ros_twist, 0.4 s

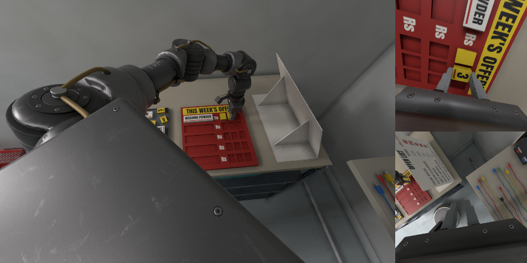R 624 -274 470, 23 19 -96, 47 -88 -6, 20. L 603 299 38, 0 0 -100, 65 76 0, 39. Base. Head 44 58. Camera 100 48 720, 38 37 -85, 70 -72 0

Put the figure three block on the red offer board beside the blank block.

right_twist: {linear: {x: 0.000, y: 0.000, z: 0.000}, angular: {x: 0.00, y: 0.00, z: 0.00}}
right_gripper: {position: 0.020}
left_twist: {linear: {x: 0.001, y: 0.000, z: -0.016}, angular: {x: 0.00, y: 0.00, z: 0.00}}
left_gripper: {position: 0.031}
cmd_vel: {linear: {x: 0.000, y: 0.000}, angular: {z: 0.000}}
head: {pan: 0.00, tilt: 0.00}
